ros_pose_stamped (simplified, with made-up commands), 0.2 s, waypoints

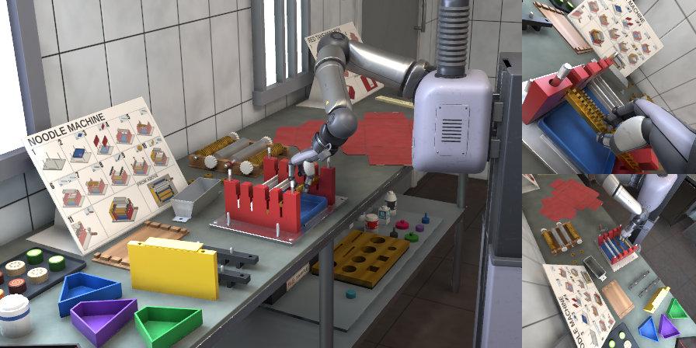R 385 30 79, 3 0 -100, 94 -34 2, 5, tips 12 31 104, 20 48 106, 6 48 105, -8 36 47. Base. Camera 138 1608 714, 20 -92 -35, -98 -20 -3
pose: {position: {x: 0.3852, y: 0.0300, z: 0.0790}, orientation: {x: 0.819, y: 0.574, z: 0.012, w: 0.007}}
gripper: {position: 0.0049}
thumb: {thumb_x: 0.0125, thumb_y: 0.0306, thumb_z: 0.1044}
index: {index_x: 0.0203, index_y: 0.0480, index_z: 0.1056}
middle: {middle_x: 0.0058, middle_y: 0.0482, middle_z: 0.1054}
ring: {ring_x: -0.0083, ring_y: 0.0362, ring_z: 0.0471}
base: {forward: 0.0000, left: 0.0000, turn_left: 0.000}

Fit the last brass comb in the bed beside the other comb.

pose: {position: {x: 0.3857, y: 0.0294, z: 0.0736}, orientation: {x: 0.819, y: 0.574, z: 0.012, w: 0.007}}
gripper: {position: 0.0000}
thumb: {thumb_x: 0.0141, thumb_y: 0.0454, thumb_z: 0.0987}
index: {index_x: 0.0183, index_y: 0.0412, index_z: 0.1033}
middle: {middle_x: 0.0051, middle_y: 0.0410, middle_z: 0.1020}
ring: {ring_x: -0.0083, ring_y: 0.0362, ring_z: 0.0470}
base: {forward: 0.0001, left: 0.0001, turn_left: 0.000}
